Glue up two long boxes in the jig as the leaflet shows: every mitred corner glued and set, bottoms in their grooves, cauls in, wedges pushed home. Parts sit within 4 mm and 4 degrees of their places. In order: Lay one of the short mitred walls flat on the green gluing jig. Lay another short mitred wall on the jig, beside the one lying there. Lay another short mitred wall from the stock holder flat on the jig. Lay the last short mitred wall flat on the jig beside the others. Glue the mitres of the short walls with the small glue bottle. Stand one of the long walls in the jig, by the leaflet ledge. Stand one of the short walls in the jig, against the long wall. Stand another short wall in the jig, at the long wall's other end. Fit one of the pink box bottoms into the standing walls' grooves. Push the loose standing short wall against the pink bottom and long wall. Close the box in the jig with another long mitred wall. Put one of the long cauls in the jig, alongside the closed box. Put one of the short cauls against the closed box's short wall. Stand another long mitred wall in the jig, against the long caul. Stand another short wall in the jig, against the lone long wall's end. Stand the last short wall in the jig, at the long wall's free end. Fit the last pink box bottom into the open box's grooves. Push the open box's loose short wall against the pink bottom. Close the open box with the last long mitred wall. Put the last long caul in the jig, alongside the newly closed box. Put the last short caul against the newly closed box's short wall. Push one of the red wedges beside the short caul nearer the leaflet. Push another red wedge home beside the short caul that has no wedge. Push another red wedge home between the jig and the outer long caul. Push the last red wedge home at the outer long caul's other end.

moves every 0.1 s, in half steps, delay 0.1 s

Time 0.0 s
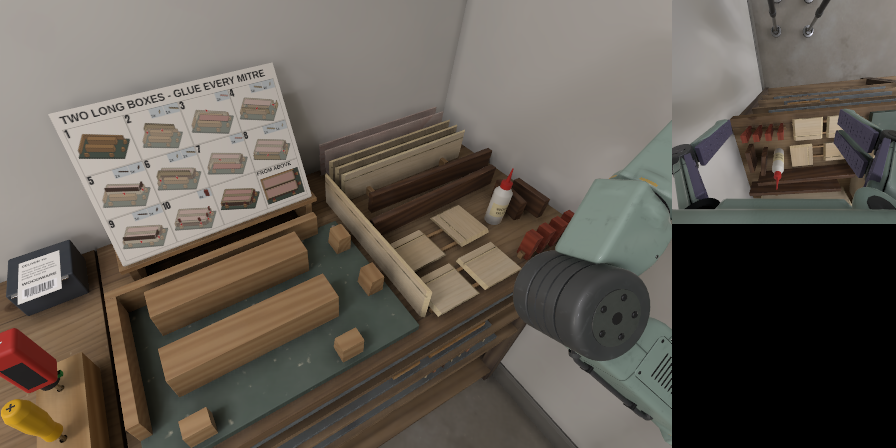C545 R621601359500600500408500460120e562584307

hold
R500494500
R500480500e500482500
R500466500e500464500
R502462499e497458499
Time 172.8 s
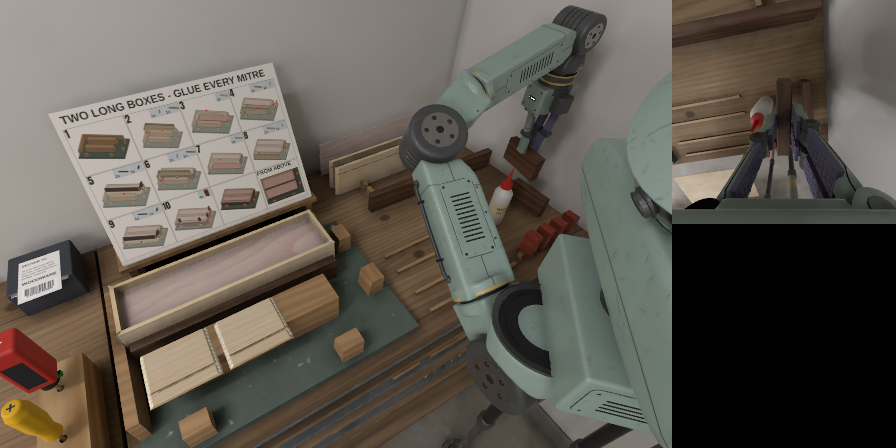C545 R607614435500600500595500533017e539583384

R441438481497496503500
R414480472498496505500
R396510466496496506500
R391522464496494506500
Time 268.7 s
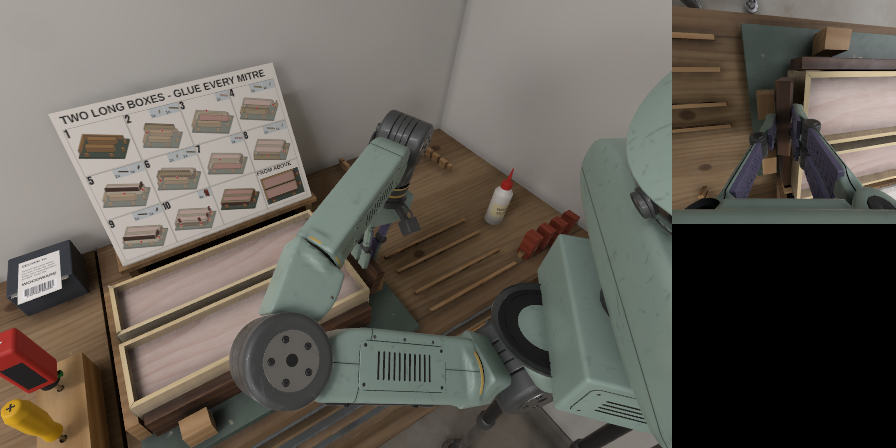C545 R513637369481598489415479452018e482596298

R499540496
R496552495
R497548497502500499500e500508483
R497534497e509490484
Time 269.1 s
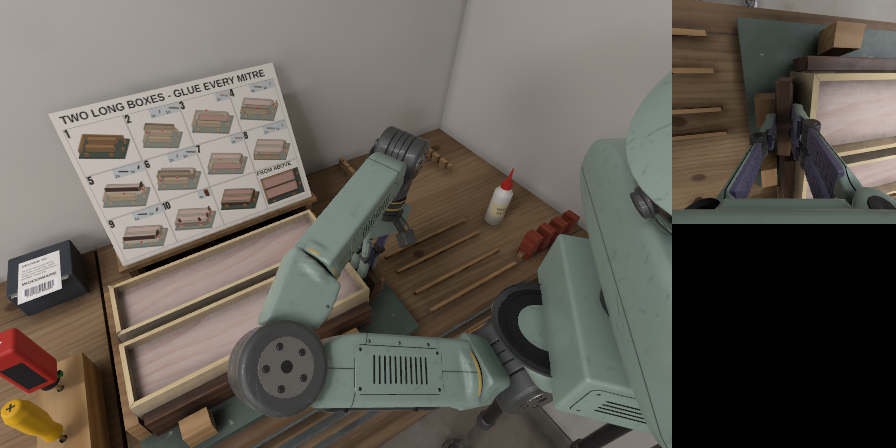C545 R512646368482598489415479452018e481599296

R499520498e511482485
Re507488491
hold
hold
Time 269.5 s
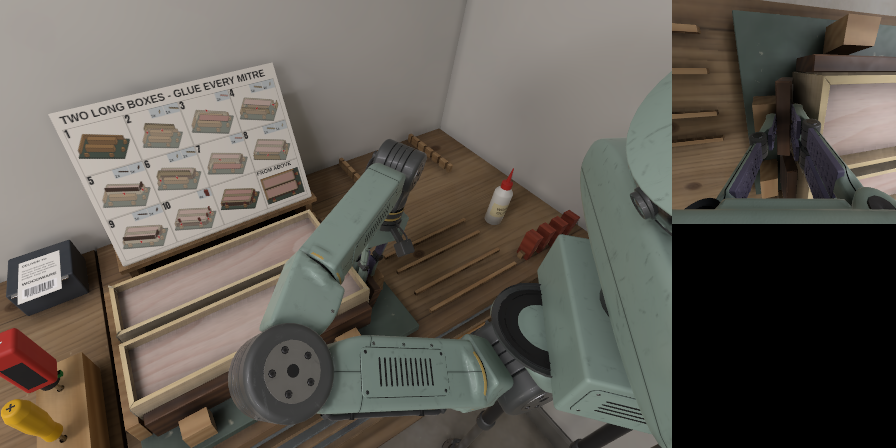C545 R512649368482598490415479452018e483597294

R500500500500500500510
R500500500500500500504
hold
hold
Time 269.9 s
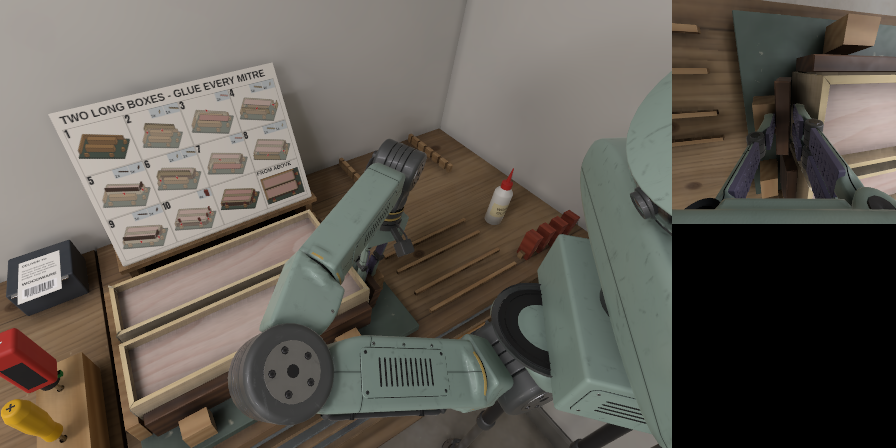C545 R512649368482598490415479452022e483597294

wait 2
R503478503
R509454505
R511442506
R518446508500496500524
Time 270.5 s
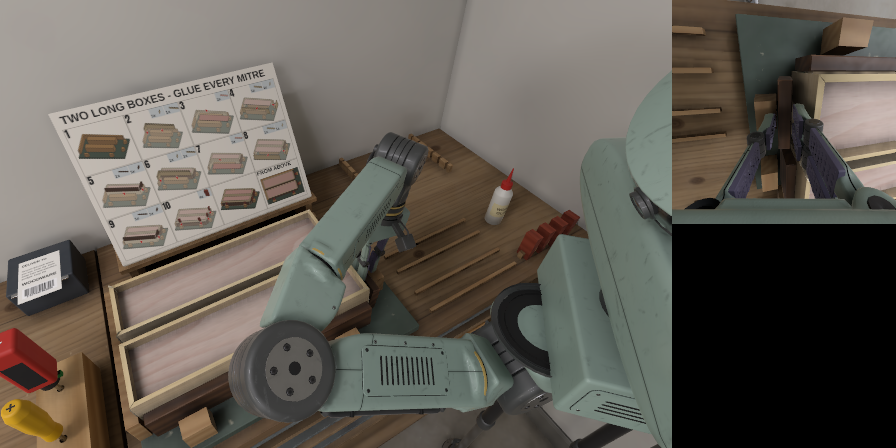C545 R513643369482598490415479452022e484593295

R552470516504478500500
R589494525510458498500e514458552
R613506530512448497500e502478581
R614508532512446497500e493500602
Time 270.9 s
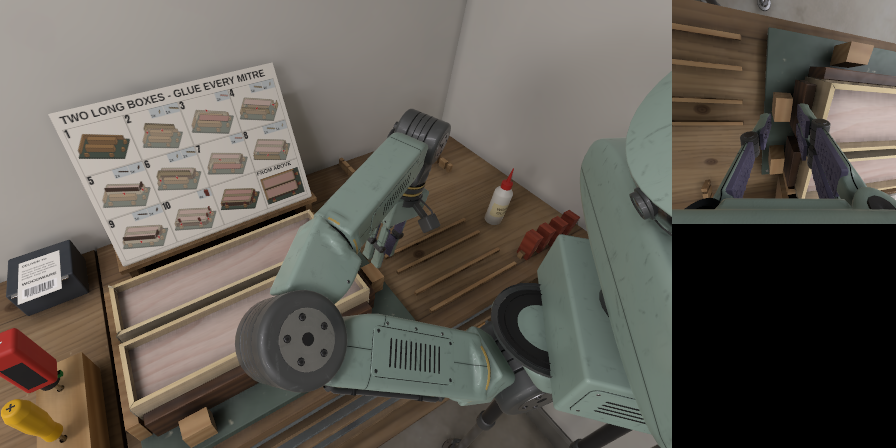C545 R526638372484598491426482435041e486586305

R618510533512446497500e495510618
R616508531511446496500e504512619
R618508531511444496500e513512624
R618508531510444494500e525512628
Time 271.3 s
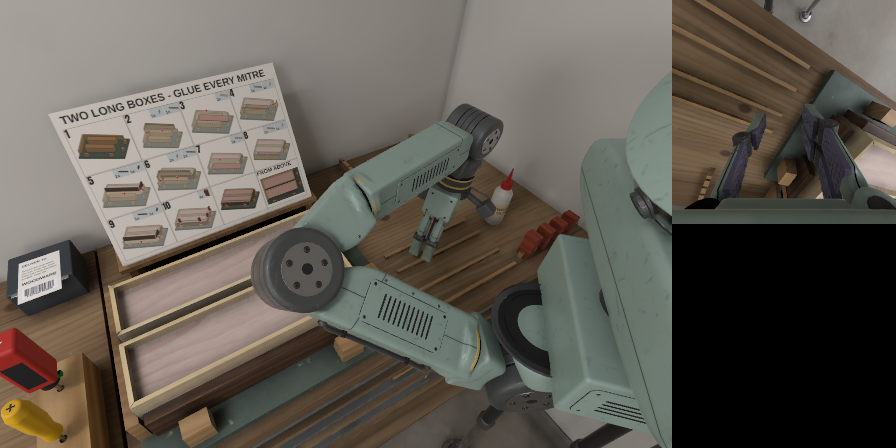C545 R552639380488599494460490409046e487587330

R616508531509446494500e534516629
R614508532509446494500e545518624
R616508531509444494500e555522622
R616508531508444493500e564528619
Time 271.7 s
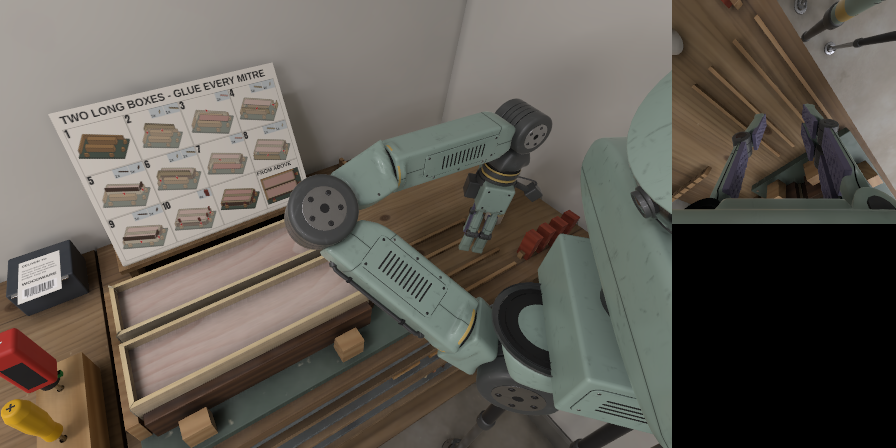C545 R573640385492600496493495400046e497590356

R618508531508446493500e573522607
R618510533508444493500e581516597
R611508529506448493500e581516584
R602508528503452492500e578516572
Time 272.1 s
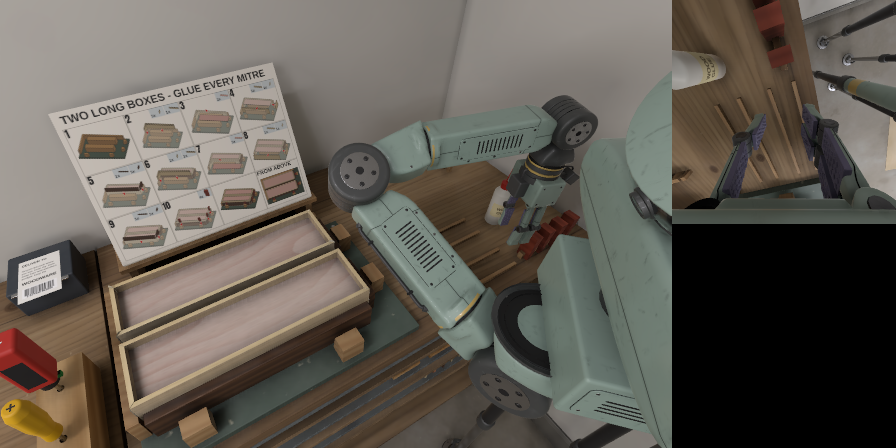C545 R597642392497600499531500405046e513593376

R568506520504468494500e551508542
R534504510503482497500
R510500503
hold
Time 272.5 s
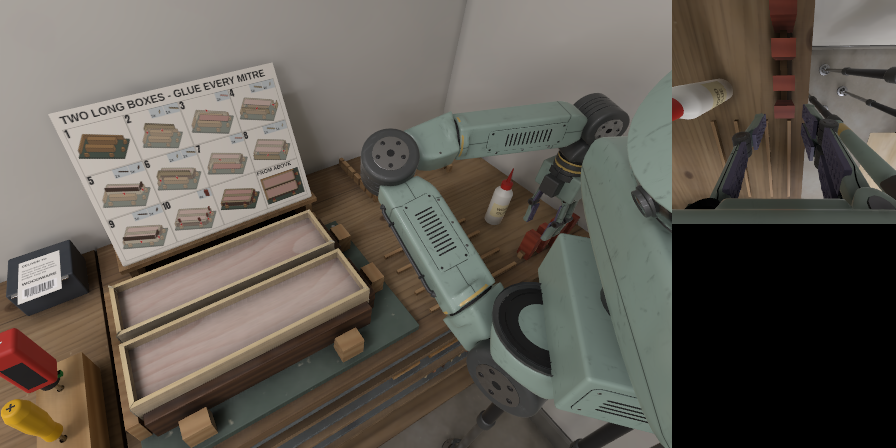C545 R609643395499600500550500413046e521594382

hold
hold
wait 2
R500518500
R500536500
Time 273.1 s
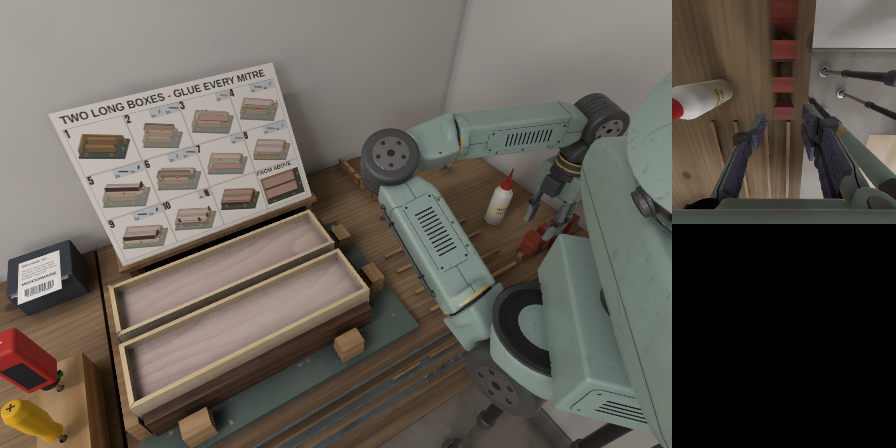C545 R609643395500600500549500413046e520594382

R498542501
R500536500
R500522500
hold
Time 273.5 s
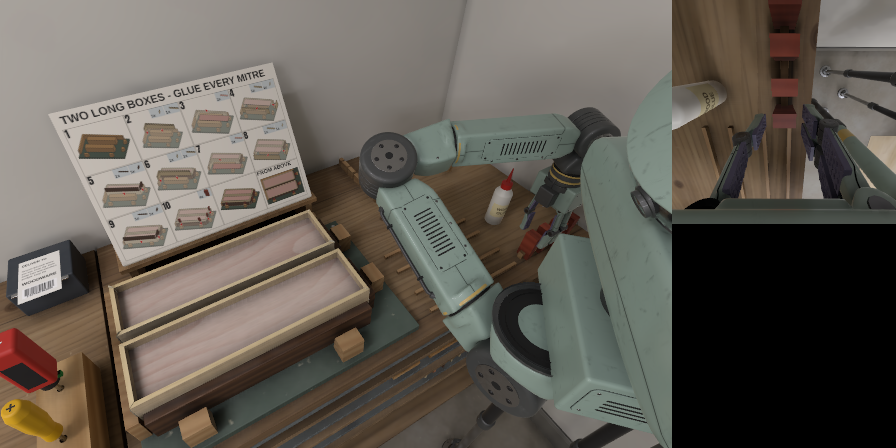C545 R609651395500600500549500413046e520597383

R500502500
R500500500500500500469
hold
hold
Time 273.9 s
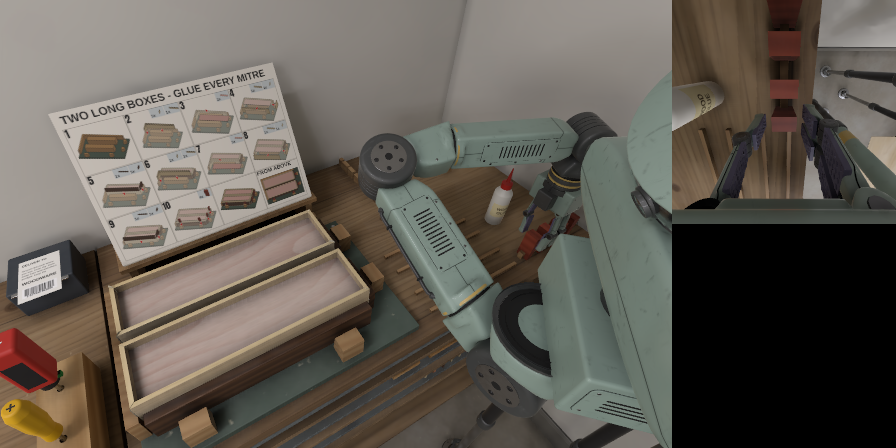C545 R609651395500600500549500413042e520597383

hold
hold
hold
hold
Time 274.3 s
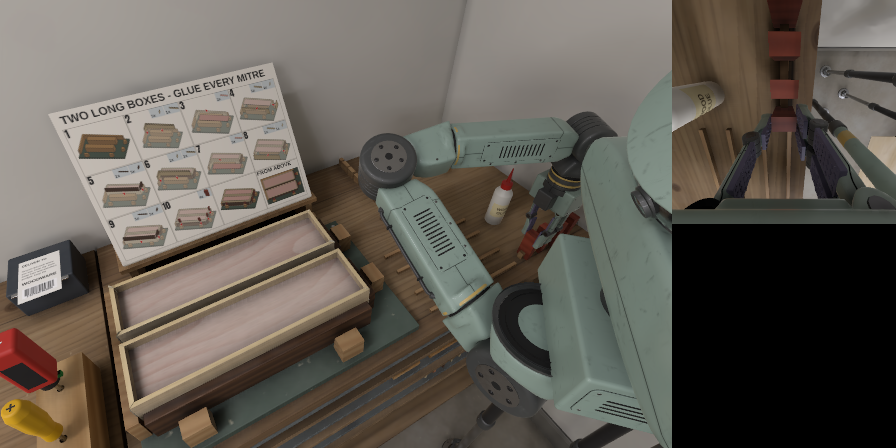C545 R609651395500600500549500413029e520597383

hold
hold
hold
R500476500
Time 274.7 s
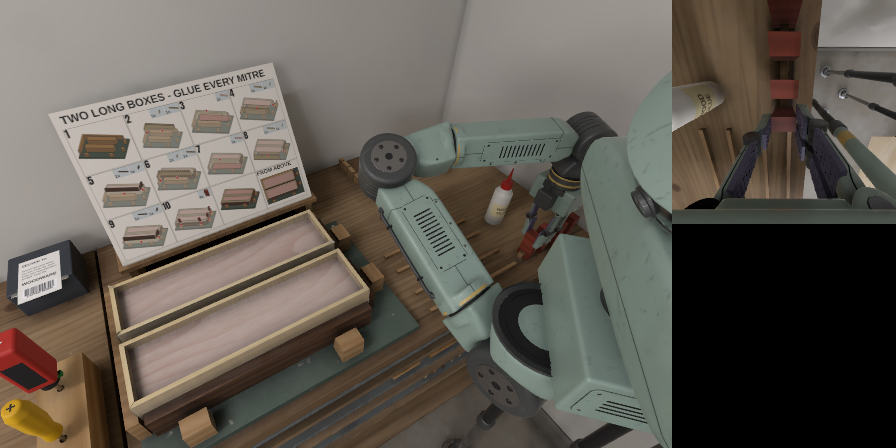C545 R609651395500600500549500413029e520597383

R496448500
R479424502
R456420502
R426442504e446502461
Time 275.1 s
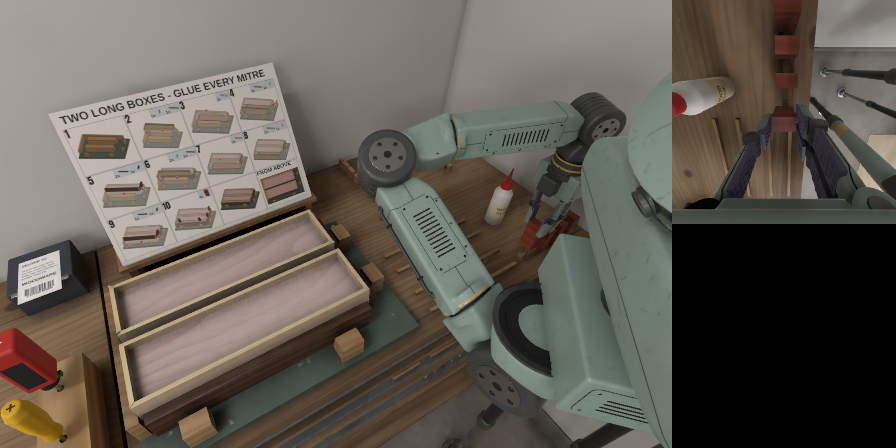C545 R604638395500600500549500413030e517592378

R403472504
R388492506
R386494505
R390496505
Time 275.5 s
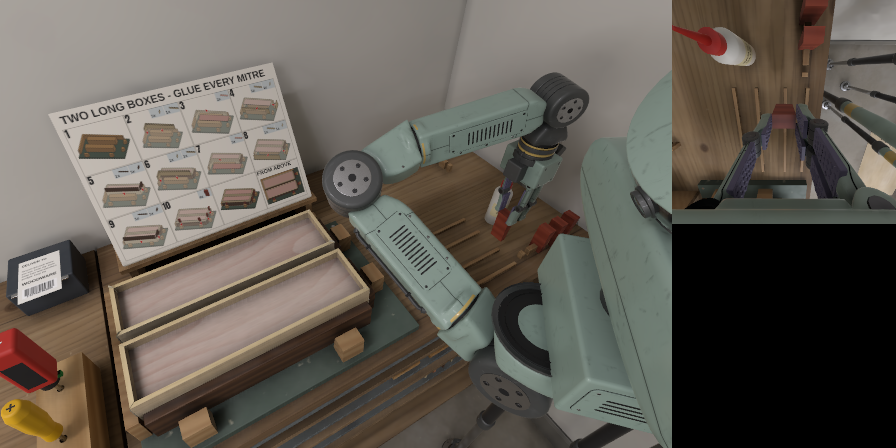C545 R583634396501600500549500413029e501598367

R386496506e433512417
R388496506e440500410
R387494504e448490400
R390496505e457502414
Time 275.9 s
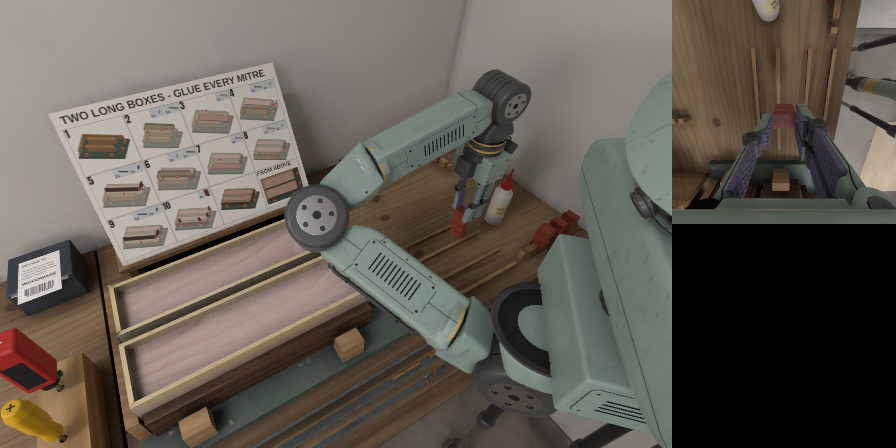C545 R560633397501600500549500413029e489599350

R386496506e463500413
R390496505e472498419
R390494505e480486418
R390496505e488488425
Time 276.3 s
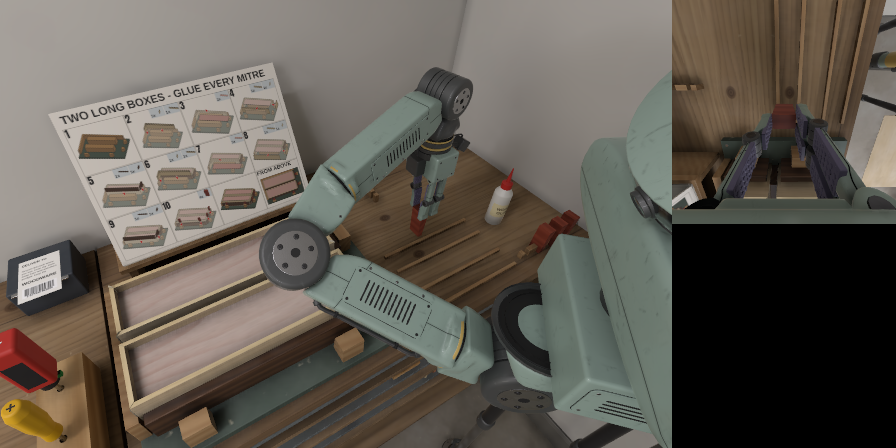C545 R534631398500600500549500413029e482599332

R386494506e488500438
R390496505e492500447
R388494506e497490449
R393494506e498494462
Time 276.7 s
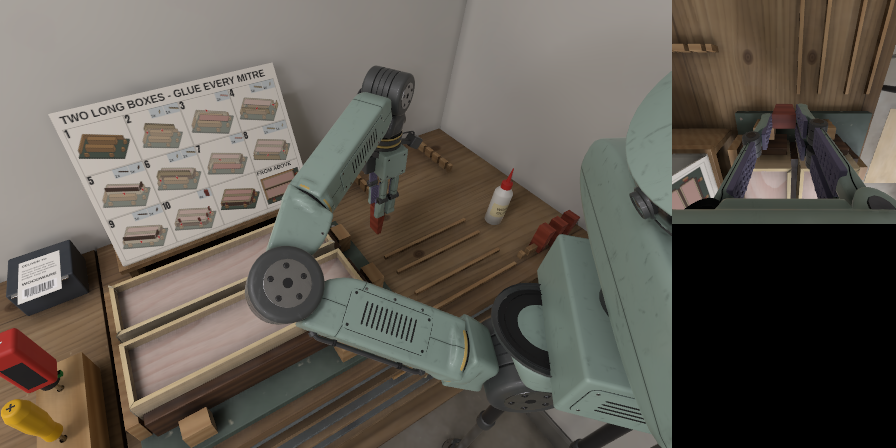C545 R511630399501600500549499413029e481598320

R405496505e496506478
R435498504
R469500504
hold
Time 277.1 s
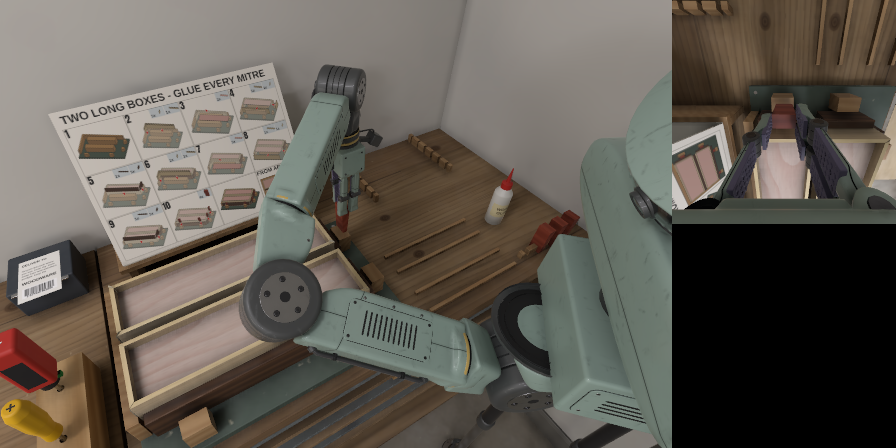C545 R500630400500600500549500413029e480599317

R500500500
hold
hold
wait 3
R500492500
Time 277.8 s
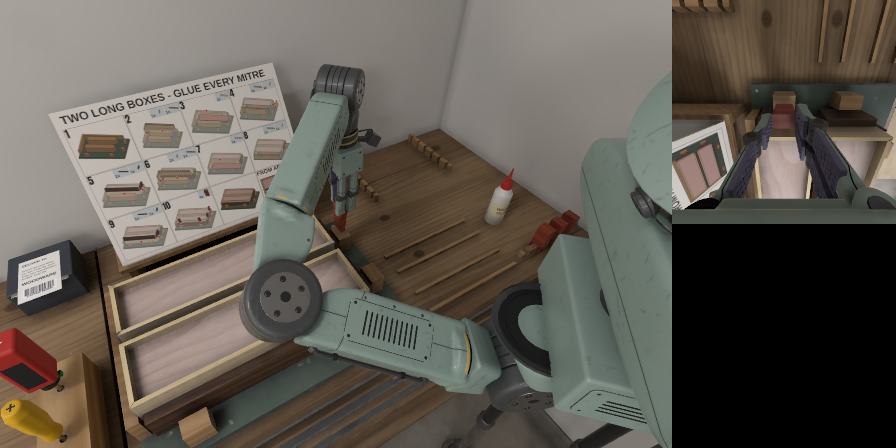C545 R500630400500600500549500413029e480599317

R502488499499498503500
R502504499
R500526500
R490528496
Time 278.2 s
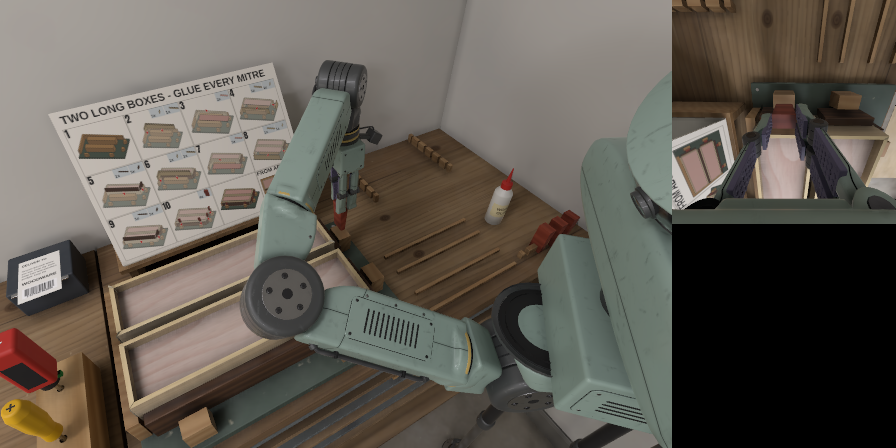C545 R500630400499600499550500413029e480599317

R484514491
R480504488
R480506488
R486524493
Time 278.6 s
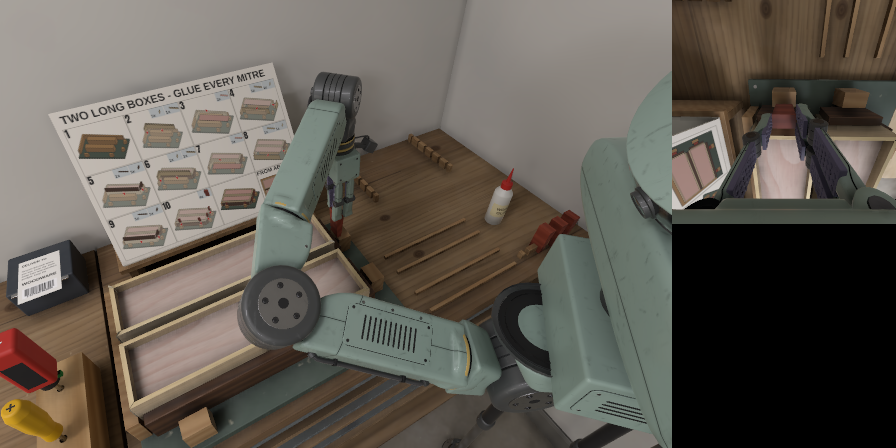C545 R497633398499600499550500413029e479601314

R495542498e499504486
R500540500e503492486
R500524500e504488488
R500518500e501496491
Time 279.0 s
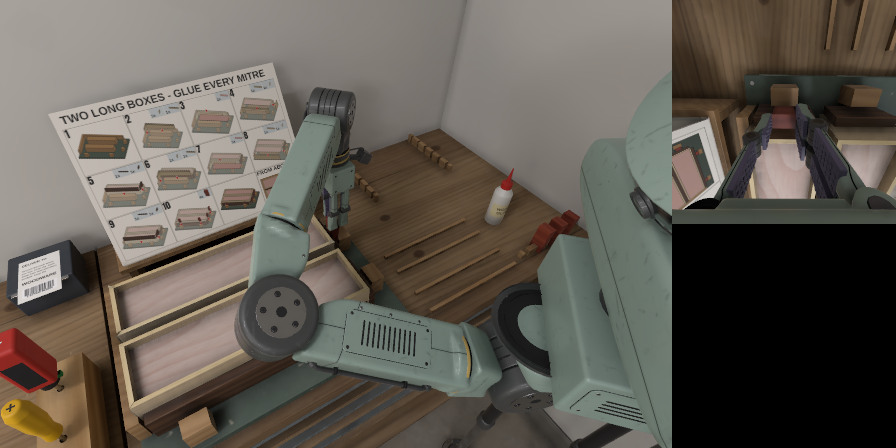C545 R496640398499600499550500413029e479600312

R500516500
R500510500
hold
hold
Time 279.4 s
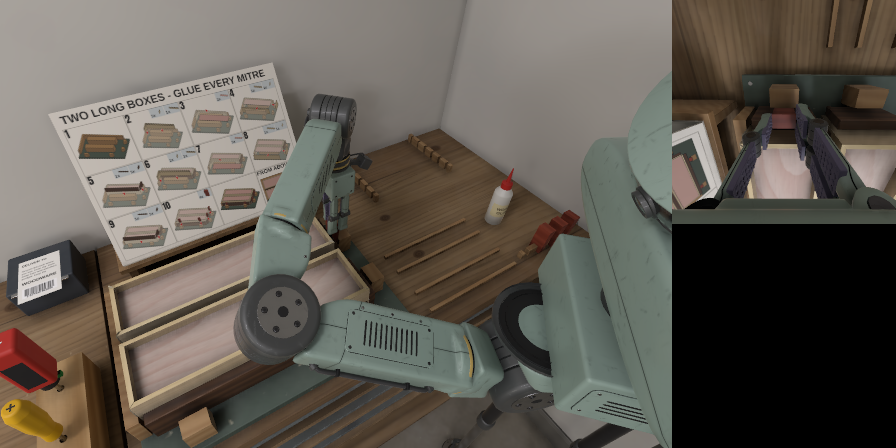C545 R496642397498600499550500413029e479600311

R500510500
R501514502
R501514502
hold
hold
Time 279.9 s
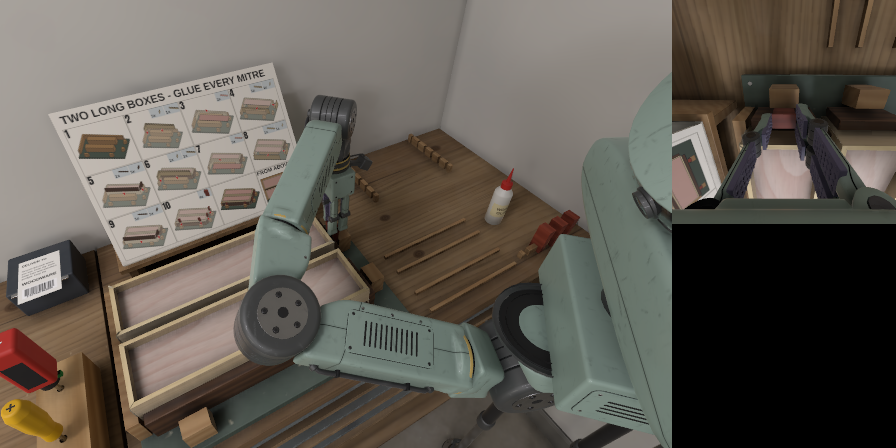C545 R496642397498600499550500413029e479600312

R500506500
R500502500501500497510
R500500500501500497509
hold
R500498500500498500500
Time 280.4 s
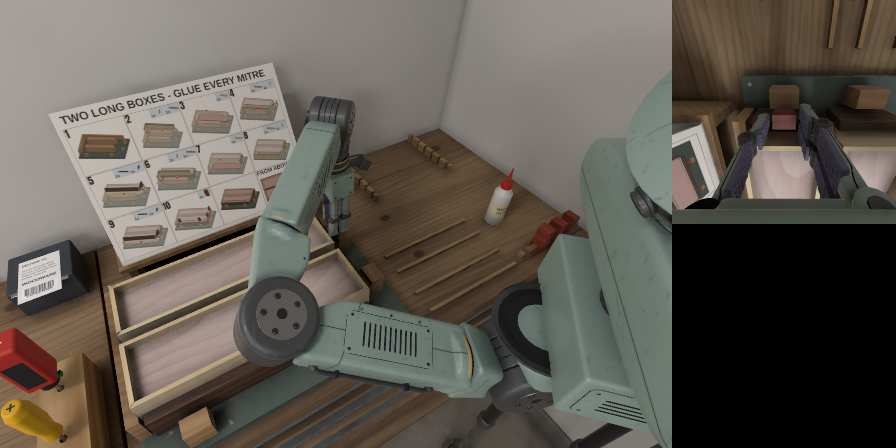C545 R496642397499600500550500413038e479601311

hold
hold
hold
R509474501
R524452501500500500508
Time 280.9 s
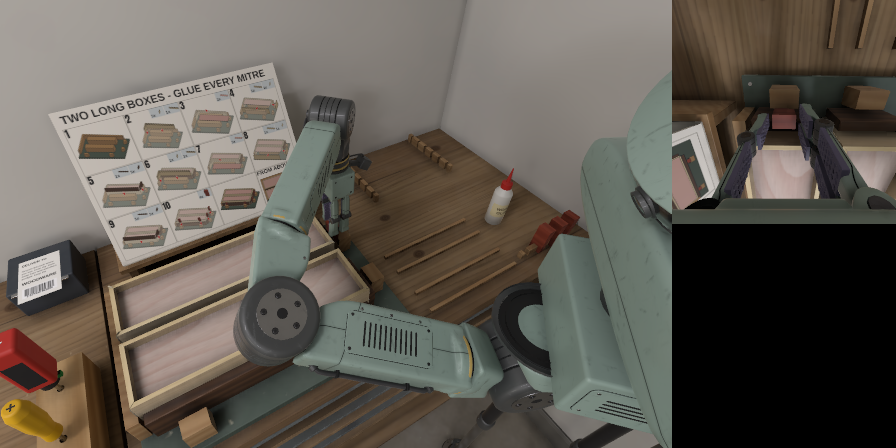C545 R496641397499600499550500413038e479600312

R561456502
R593480502
R613498503
R615506502
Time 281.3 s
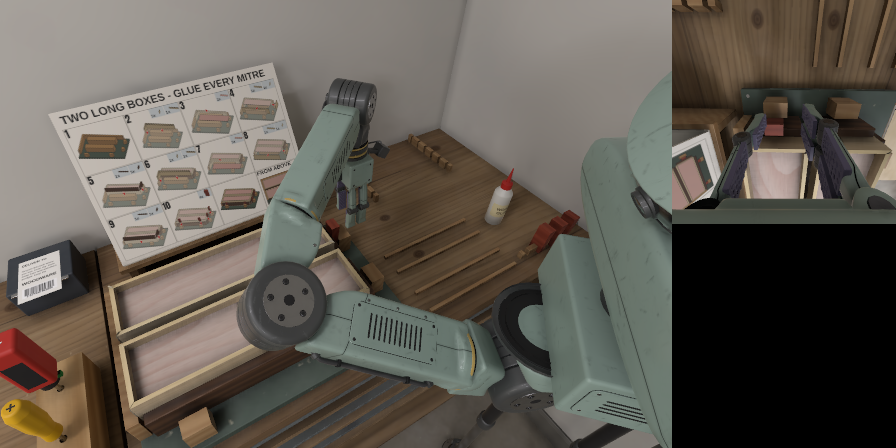C545 R510635398498600500550501413046e482594316

R617508503
R619510502e510494558
R617510503e508506570
R617510503500502496500e512506575
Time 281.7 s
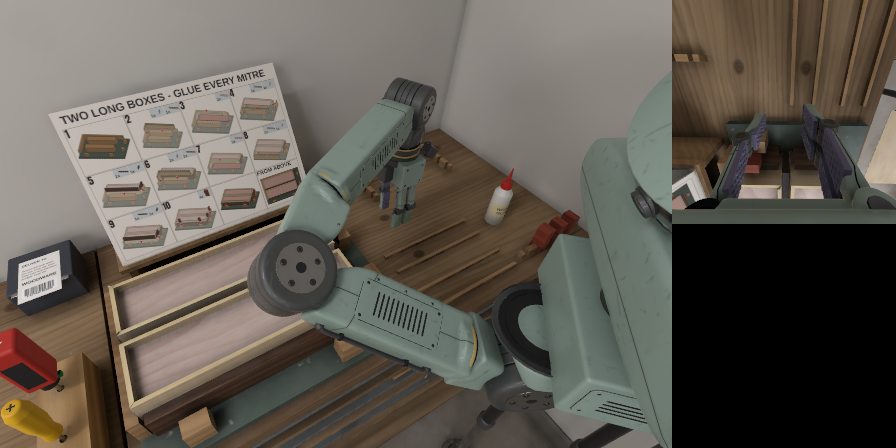C545 R534636398498600500550501413046e485592328

R615508504e517512586
R617508503e525508591
R617510503e532516601
R617510503e545502596
